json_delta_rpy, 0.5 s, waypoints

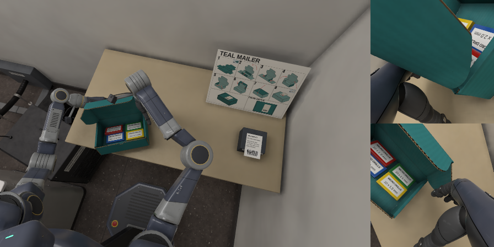R 529 -25 1067, -44 -30 -85, 68 51 -53, 96, tips 15 -10 124, 21 99 126, 4 108 125, -13 103 122, -27 100 105. L 544 218 892, 5 -20 -98, -24 95 -21, 96, tips 16 9 124, 21 -103 125, 4 -103 125, -13 -104 122, -28 -102 104. Base. Camera 263 -257 1883, 31 7 -95, 23 -97 0

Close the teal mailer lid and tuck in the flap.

{"right": {"position": {"x": -25.0, "y": -12.8, "z": 4.7}, "rotation": {"roll": -0.1, "pitch": 0.4, "yaw": 0.2}, "thumb": {"thumb_x": -0.2, "thumb_y": -0.1, "thumb_z": 0.3}, "index": {"index_x": 0.3, "index_y": 4.3, "index_z": -1.6}, "middle": {"middle_x": 0.0, "middle_y": -3.6, "middle_z": -0.1}, "ring": {"ring_x": -0.1, "ring_y": 2.0, "ring_z": 0.1}, "little": {"little_x": -0.7, "little_y": 2.8, "little_z": -1.9}}, "left": {"position": {"x": 0.2, "y": 0.1, "z": -0.5}, "thumb": {"thumb_x": -0.2, "thumb_y": -0.1, "thumb_z": 0.0}, "index": {"index_x": 0.6, "index_y": -0.3, "index_z": -0.1}, "middle": {"middle_x": 0.1, "middle_y": 0.3, "middle_z": -0.1}, "ring": {"ring_x": 0.3, "ring_y": -0.4, "ring_z": -0.7}, "little": {"little_x": -0.2, "little_y": -1.3, "little_z": -0.3}}, "base": {"forward": -0.2, "left": 0.2, "turn_left": 0.0}}
